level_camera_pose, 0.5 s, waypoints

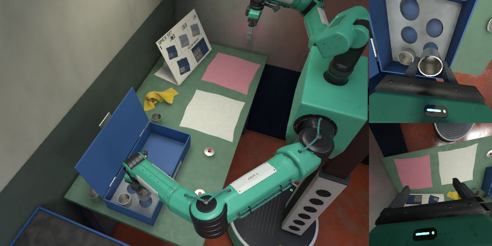R 327 847 1253, 0 100 0, -36 0 -93, 110. L -184 1143 546, 1 100 -1, 93 -1 -37, 55. Base. Camera 2135, -1 78 62, 100 1 0
R582712563500600500464500407110 L454786387501600499593499463055 B500500500

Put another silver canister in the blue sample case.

L454798387500600499593500463049
